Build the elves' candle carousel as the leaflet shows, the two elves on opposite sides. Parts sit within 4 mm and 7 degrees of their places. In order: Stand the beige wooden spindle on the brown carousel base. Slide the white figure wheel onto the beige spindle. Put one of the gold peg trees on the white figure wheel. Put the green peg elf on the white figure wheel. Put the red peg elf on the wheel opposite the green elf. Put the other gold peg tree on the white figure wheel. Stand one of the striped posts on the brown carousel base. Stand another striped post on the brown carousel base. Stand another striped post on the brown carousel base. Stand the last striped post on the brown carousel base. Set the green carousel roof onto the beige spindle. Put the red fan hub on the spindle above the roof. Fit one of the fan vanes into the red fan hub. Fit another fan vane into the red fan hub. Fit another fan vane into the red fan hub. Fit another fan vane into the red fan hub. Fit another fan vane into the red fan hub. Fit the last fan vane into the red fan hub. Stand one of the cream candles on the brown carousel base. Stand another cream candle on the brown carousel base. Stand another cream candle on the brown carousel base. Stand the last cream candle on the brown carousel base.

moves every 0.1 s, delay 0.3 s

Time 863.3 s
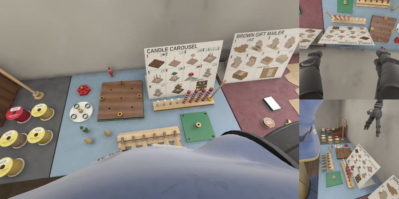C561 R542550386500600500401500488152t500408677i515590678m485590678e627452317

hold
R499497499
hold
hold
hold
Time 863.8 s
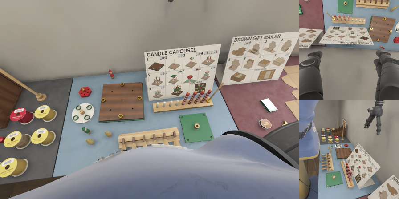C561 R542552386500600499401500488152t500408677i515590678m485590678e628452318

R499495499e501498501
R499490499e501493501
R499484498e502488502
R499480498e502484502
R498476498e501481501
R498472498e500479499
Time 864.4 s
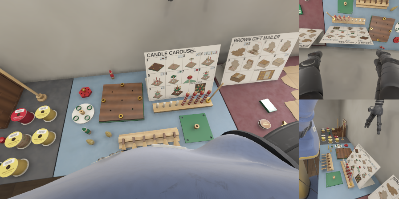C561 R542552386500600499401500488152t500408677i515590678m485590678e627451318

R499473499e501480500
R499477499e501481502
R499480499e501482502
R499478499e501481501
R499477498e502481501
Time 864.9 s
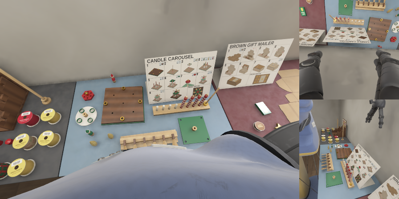C561 R542550386500600500401500488152t500408677i515590678m485590678e627450317

R498477498e502481501
R498479498e501482502
R499479498e501482501
R499480498e502482501
R499478499e502482502
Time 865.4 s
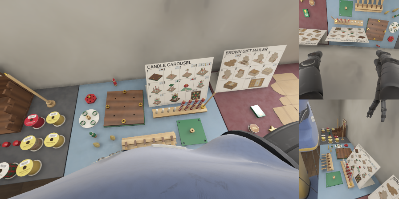C561 R542550386500600500401500488152t500408677i515590678m485590678e627451317

R499478499e501482502
R498478498e501482501
R498480498e501483501
R499480498e502483501
R499479498e502482502
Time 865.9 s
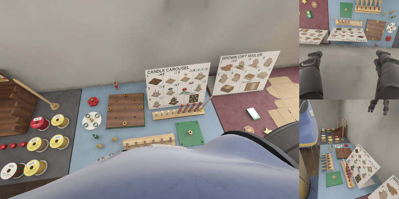C561 R542550386500600499401500488152t500408677i515590678m485590678e627451317

R499478498e502481502
R498479499e501481502
R498482499e502483503
R499487498e502487503
R499493498
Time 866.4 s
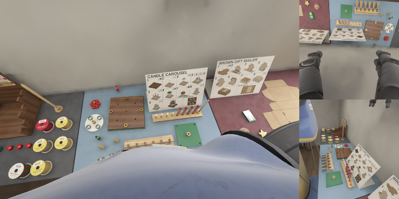C561 R542550386500600499401500488152t500408677i515590678m485590678e627451317

hold
hold
hold
hold
hold
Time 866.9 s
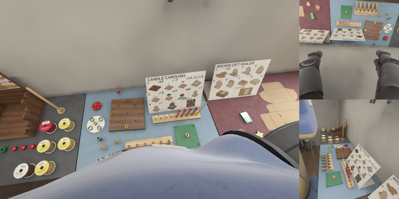C561 R542552386500600499401500488152t500408677i515590678m485590678e627452318

hold
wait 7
R504504495500502502500t500505500i500495500m500495500
R511512491500504504500t500512500i500488500m500488500
R520526487499507507500
R525538485498510509500t500510499i500490499m500490499e553544493
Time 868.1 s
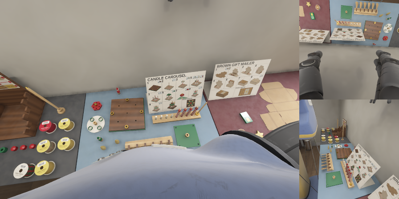C561 R542552386500600499401500488152t500408677i515590678m485590678e627452318

R525542485497511511500t500508499i500489499m500489499e556551489
R523543485496512512500t500507500i500489500m500489500e557556485
R521541485496513513500t500506500i500488500m500488500e553554479
R520540485495514514500t500506500i500487500m500487500e551556474
R520539486494514514500t500507500i500488500m500488500e548562473
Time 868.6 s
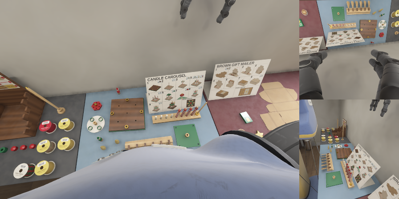C561 R554570379484599497401484505125t500425676i515572678m485572678e650470314

R521539487493513514500t500508500i500488500m500488500e545567471
R522539487492514514500t500508500i500488500m500488500e541568467
R522540487491514515500t500509500i500488497m500488497e536570464
R521541487490514515500t500509500i500488491m500488491e531569462
R522544486488515516500t500510500i500487485m500487485e526568458
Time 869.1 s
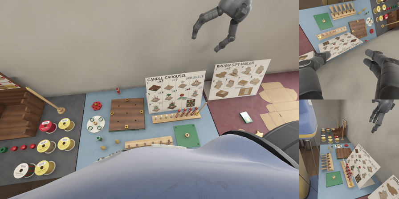C561 R563591373460592495412464530100t500433677i515556678m485556678e676502300

R523546485487515517500t500510500i500488485m500488485e520565455
R524548484485514517500t500510496i500489490m500489490
R524548485484513517500t500512490i500490496m500490496
R521545486484511516500t500512485i500490499m500490499
R518538488486509513500t500513486i500495500m500495500
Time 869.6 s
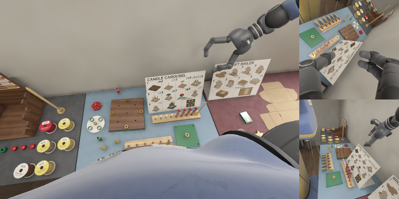C561 R576617365430571491441450564063t500449677i515534662m485534662e691538279

R515534489487508512500t500510491i500495500m500495500
R514533490488507511500t500508496i500495500m500495500
R513530490489505509500t500506499
R513529490489504509500t500505500
R512528491490504509500t500508500
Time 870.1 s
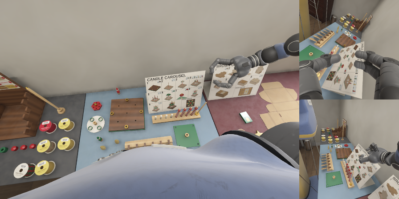C561 R586639359412546489468459585034t500467659i515524660m485524660e694554266

R511527491491503508500t500506500
R511526491491503507500t500505500
R510524491491503507500t500500499i500499499m500499499
R509521491492502506500t500501500i500501500m500501500
R507517493494501504500i500501500m500501500
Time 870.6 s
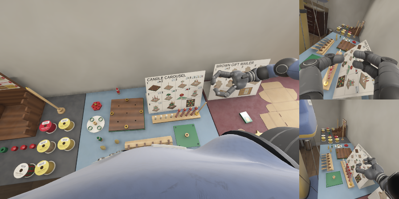C561 R593655355405528488480472594020t500477659i515520660m485520660e693552271

R505514494496501503500i500501500m500501500
R505514494496502504500
R505514494495501504500
R506514493495501503500
R505513494496501503500
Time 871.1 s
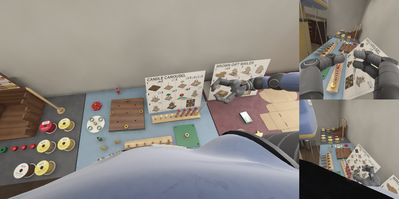C561 R598666351402517488485483597020t500478659i515520660m485520660e691553280

R504512494497501503500
R503511495497501503500
R502510494497501503500
R503510494497501502500
R503510494497500502500
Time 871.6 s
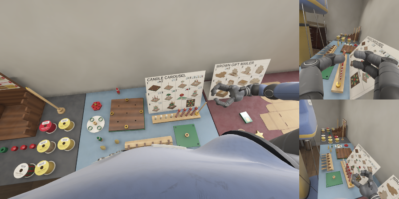C561 R601674349401510488487490599020t500478659i515521660m485521660e689558286

R503510495497500502500
R502511494497501502500
R501512494497501503500
R499512493497500503500
R498513492497500502500
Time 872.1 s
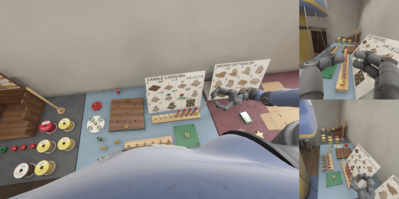C561 R603680347401505488488496599020t500478659i515521660m485521660e687566289

R497509494498501502500
hold
R498499498500500500500
hold
hold
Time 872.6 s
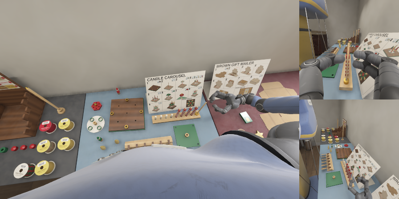C561 R603687344401500488488500599020t500478659i515521660m485521660e685577288

R494497498
R488496496
R479496495
R472497495500500499500
R472498495
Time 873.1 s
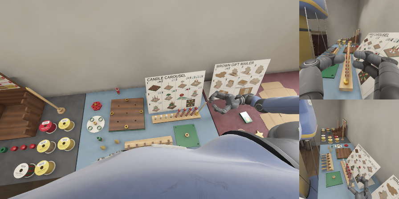C561 R602687344401500488488500599020t500478659i515521660m485521660e685577289

R478498496
R486498497
hold
hold
Rt500501500
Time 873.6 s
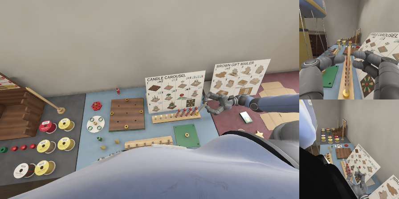C561 R590687342401500488488500599020t500478659i515521660m485521660e685575292

Rt500505500i500495500m500495500
hold
Rt500504500
Rt500504500i500495500m500495500
Ri500495500m500495500
Rt500503499
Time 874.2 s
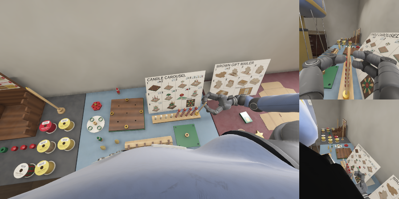C561 R589686342401500488488500599013t500482659i515518660m485518660e685575292

Rt500504499i500495500m500495500
Rt500504500i500495500m500495500
Ri500495500m500495500
Rt500500499i500500499m500500499
Rt500502497i500499498m500499498
